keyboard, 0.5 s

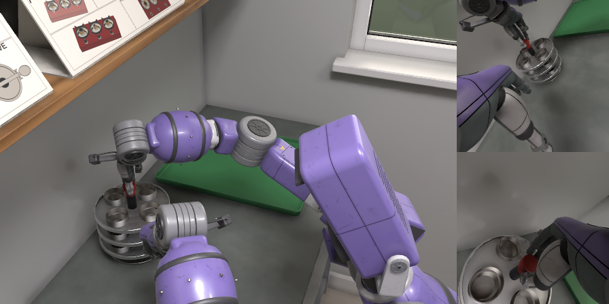R -248 750 954, 0 100 0, -27 0 96, 32, tips 17 23 124, 24 70 125, 6 70 125, -10 41 58. L -121 726 671, 0 100 0, 54 1 -84, 65, tips 15 8 124, 15 -100 126, 6 -44 74, -10 -40 66. Base. Camera 952, 0 57 82, 100 0 0

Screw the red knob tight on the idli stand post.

R> s1 q55 z7 thumb -1 -2 0 index 0 1 0 middle 0 1 0 ring 0 -1 6
